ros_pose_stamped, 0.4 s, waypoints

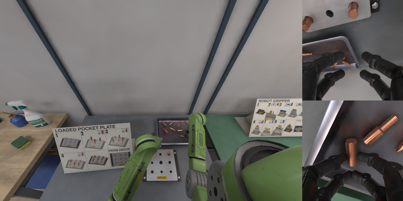R 426 -439 27, 8 -24 -97, 94 34 0, 11, tips 18 -14 146, 18 13 145, -18 4 146, -18 -6 146. L 419 -127 136, 47 -29 -83, 52 85 0, 27, tips 18 22 146, 18 -22 147, -18 -21 146, -18 21 146. Base. Camera 112 -24 776, 70 -19 -68, -27 -96 0
right_pose: {position: {x: 0.4261, y: -0.4391, z: 0.0273}, orientation: {x: 0.569, y: 0.812, z: -0.075, w: 0.104}}
right_gripper: {position: 0.0113}
right_thumb: {thumb_x: 0.0184, thumb_y: -0.0142, thumb_z: 0.1458}
right_index: {index_x: 0.0184, index_y: 0.0131, index_z: 0.1452}
right_middle: {middle_x: -0.0184, middle_y: 0.0040, middle_z: 0.1456}
right_ring: {ring_x: -0.0184, ring_y: -0.0059, ring_z: 0.1456}
left_pose: {position: {x: 0.4190, y: -0.1272, z: 0.1357}, orientation: {x: 0.261, y: 0.921, z: -0.078, w: 0.277}}
left_gripper: {position: 0.0274}
left_thumb: {thumb_x: 0.0184, thumb_y: 0.0218, thumb_z: 0.1464}
left_index: {index_x: 0.0184, index_y: -0.0216, index_z: 0.1466}
left_middle: {middle_x: -0.0184, middle_y: -0.0213, middle_z: 0.1465}
left_ring: {ring_x: -0.0184, ring_y: 0.0213, ring_z: 0.1465}
base: {forward: 0.0000, left: 0.0000, turn_left: 0.000}

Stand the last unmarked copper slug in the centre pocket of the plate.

right_pose: {position: {x: 0.4362, y: -0.4312, z: 0.0861}, orientation: {x: 0.611, y: 0.787, z: 0.000, w: 0.090}}
right_gripper: {position: 0.0000}
right_thumb: {thumb_x: 0.0184, thumb_y: -0.0032, thumb_z: 0.1410}
right_index: {index_x: 0.0184, index_y: -0.0024, index_z: 0.1387}
right_middle: {middle_x: -0.0184, middle_y: -0.0116, middle_z: 0.1369}
right_ring: {ring_x: -0.0184, ring_y: 0.0100, ring_z: 0.1377}
left_pose: {position: {x: 0.4586, y: -0.1477, z: 0.1533}, orientation: {x: 0.274, y: 0.918, z: -0.101, w: 0.269}}
left_gripper: {position: 0.0279}
left_thumb: {thumb_x: 0.0184, thumb_y: 0.0217, thumb_z: 0.1464}
left_index: {index_x: 0.0184, index_y: -0.0226, index_z: 0.1465}
left_middle: {middle_x: -0.0184, middle_y: -0.0210, middle_z: 0.1467}
left_ring: {ring_x: -0.0184, ring_y: 0.0211, ring_z: 0.1468}
base: {forward: 0.0001, left: 0.0001, turn_left: 0.000}
